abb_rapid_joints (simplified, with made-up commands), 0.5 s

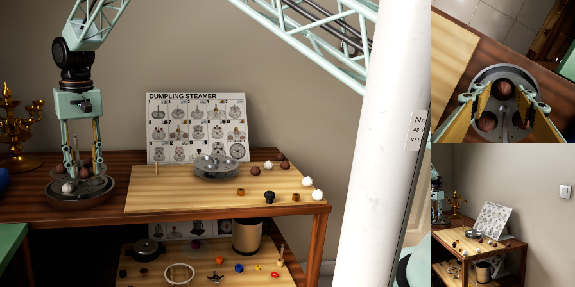R joints -40 57 72 0 51 20, 769 621 120, 0 0 -100, -34 94 0, 54. Torso joints 155. Camera -272 401 546, 93 -16 -32, -16 -99 3
MoveAbsJ [-40.0,57.1,71.8,0.1,51.0,20.1], v10, fine, tool0;
g_MoveTo 54.4;
Set_torso [155.0];

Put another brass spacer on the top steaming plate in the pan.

MoveAbsJ [-39.0,51.8,73.4,0.1,54.6,19.0], v200, fine, tool0;
